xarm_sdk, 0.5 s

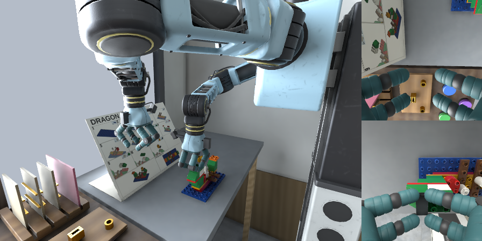R 271 160 100, 0 0 -100, 1 -100 0, 5, tips 19 -10 110, 19 11 110, -19 11 109, -19 -10 109. L 402 280 192, 0 0 -100, -100 -1 0, 28, tips 19 22 109, 19 -22 109, -19 -22 109, -19 22 109. Base. Camera 11 646 421, 52 -81 -26, -84 -54 0
right.set_servo_cartesian([270.9, 159.8, 99.8, -179.7, 0.1, 0.4])
right.set_gripper_position(39)
right.move_thumb(18.5, -10.3, 109.5)
right.move_index(18.6, 11.0, 109.7)
right.move_middle(-18.6, 10.9, 109.3)
right.move_ring(-18.6, -10.4, 109.2)
left.set_servo_cartesian([402.4, 280.4, 191.5, 179.9, 0.1, -89.6])
left.set_gripper_position(213)
left.move_thumb(18.5, 22.4, 109.3)
left.move_index(18.6, -21.7, 108.7)
left.move_middle(-18.6, -21.7, 108.7)
left.move_ring(-18.6, 22.0, 109.3)
base.move(0.0, 0.0, 0.0)

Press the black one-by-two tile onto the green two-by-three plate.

right.set_servo_cartesian([270.9, 159.6, 100.1, -179.7, 0.1, 0.4])
right.set_gripper_position(141)
right.move_thumb(18.5, -19.0, 109.6)
right.move_index(18.6, 19.4, 109.7)
right.move_middle(-18.6, 19.3, 109.3)
right.move_ring(-18.6, -19.0, 109.2)
left.set_servo_cartesian([401.9, 280.8, 191.7, 179.9, 0.2, -89.6])
left.set_gripper_position(212)
left.move_thumb(18.5, 22.6, 109.4)
left.move_index(18.6, -21.9, 108.9)
left.move_middle(-18.6, -21.9, 108.8)
left.move_ring(-18.6, 22.8, 109.7)
base.move(-0.1, 0.0, 0.0)
